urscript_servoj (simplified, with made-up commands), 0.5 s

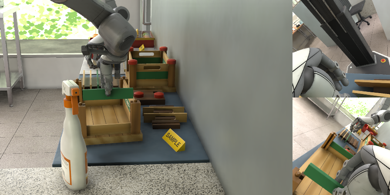R joints 33 80 -65 123 105 -34 -58, 426 -291 969, 0 10 -99, 8 99 10, 2, tips 17 41 133, 25 60 135, 7 59 134, -11 47 60. L joints 85 41 -145 83 -11 52 23, 467 218 919, -6 -4 -100, 87 48 -7, 13, tips 16 -36 134, 26 -65 135, 7 -65 136, -11 -44 71. Torso joints 911. Base. Camera 229 -1400 1336, 26 91 -33, 96 -27 1
right: servoj([0.5777, 1.4015, -1.1334, 2.1455, 1.8254, -0.5983, -1.0123])
right: rq_move(249)
right: set_thumb([0.017, 0.041, 0.133])
right: set_index([0.025, 0.060, 0.135])
right: set_middle([0.007, 0.059, 0.134])
right: set_ring([-0.011, 0.047, 0.060])
left: servoj([1.4880, 0.7124, -2.5321, 1.4470, -0.1998, 0.9000, 0.3943])
left: rq_move(223)
left: set_thumb([0.016, -0.036, 0.134])
left: set_index([0.026, -0.065, 0.135])
left: set_middle([0.007, -0.065, 0.136])
left: set_ring([-0.011, -0.044, 0.071])
set_torso([0.911])
set_base([0.000, 0.000, 0.0000])

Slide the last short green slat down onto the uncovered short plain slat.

right: servoj([0.5779, 1.4017, -1.1332, 2.1448, 1.8272, -0.5995, -1.0129])
right: rq_move(255)
right: set_thumb([0.015, 0.056, 0.128])
right: set_index([0.024, 0.052, 0.132])
right: set_middle([0.006, 0.052, 0.132])
left: servoj([1.3724, 0.7592, -2.3686, 1.2996, -0.7631, 1.1491, 0.2303])
left: rq_move(224)
left: set_index([0.026, -0.064, 0.135])
set_base([0.000, 0.000, 0.0005])
